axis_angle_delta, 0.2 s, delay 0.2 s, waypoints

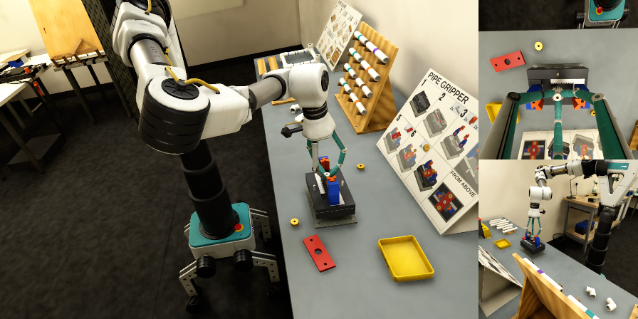R 426 -342 129, 10 -1 -99, 55 83 5, 14, tips 0 -15 199, 10 6 199, -12 6 199. Base. Camera 251 -1018 740, -7 80 -59, 98 -6 -19

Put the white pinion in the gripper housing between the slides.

position: 0.4 0.0 -1.9; rotation: 0.09 -0.98 -0.20 0.3; gripper: 0.0; thumb: 0.0 0.6 -0.2; index: -0.6 -0.3 -0.2; middle: 0.7 -0.5 -0.3
base: 0.0 0.0 0.0
